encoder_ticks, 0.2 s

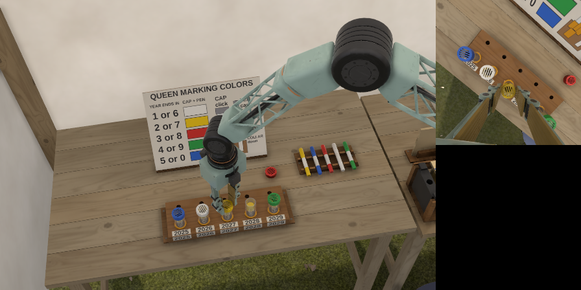R joints 23 56 85 0 39 35, 856 -348 123, 0 0 -100, -85 -53 0, 41. Torso joints 290. Base. Camera 936 572 1540, -5 -64 -77, -99 15 -6
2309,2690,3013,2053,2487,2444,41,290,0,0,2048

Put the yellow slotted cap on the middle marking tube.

2309,2694,3013,2053,2484,2444,51,290,0,0,2048
